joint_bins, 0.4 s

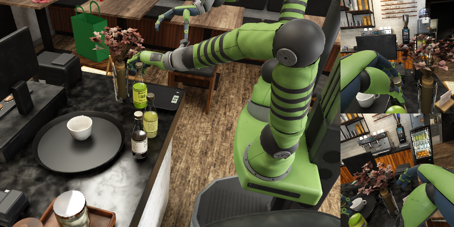R joints -55 -16 -42 126 1 12 22, 530 -153 301, 22 74 -64, 98 -18 13, 118, tips 15 -28 141, 23 110 144, 6 110 144. L joints 12 5 38 132 51 -33 -28, 588 79 231, 51 -40 -76, -86 -30 -41, 16, tips 14 -29 147, 23 -59 143, 5 -62 144. Torso joints 422. Camera 259 990 772, 17 -77 -61, -97 -25 4

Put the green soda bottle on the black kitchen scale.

128 128 128 128 128 128 128 255 128 128 128 128 128 128 128 128 128 112 158 153 126 134 99 123 3 128 128 128 128 128 128 128 128 128 128
